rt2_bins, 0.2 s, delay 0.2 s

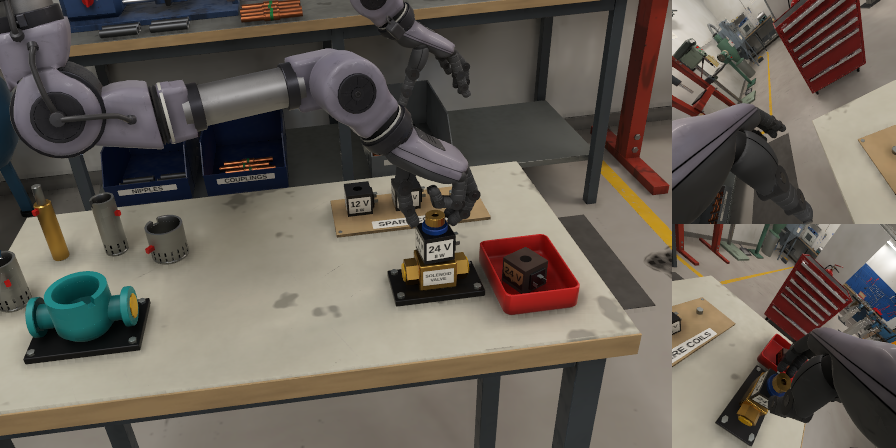R 467 -339 118, -1 -1 -100, 99 -15 -1, 35, tips 15 21 124, 23 72 125, 5 72 125, -11 40 66, -27 38 60. L 623 2 134, 0 0 -100, -100 0 0, 96, tips 15 12 123, 26 -105 124, 5 -106 125, -16 -106 122, -40 -102 103. Camera 156 -1024 589, 21 82 -54, 95 -30 -8

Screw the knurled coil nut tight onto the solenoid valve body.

0 128 128 128 128 129 211 162 128 128 128 128 128 128 128 128 128 128 128 128 128 128 128 128 128 128 128 128 128 0 128 128 128 128 128 128 128 128 128 128 128 128 128 128 128
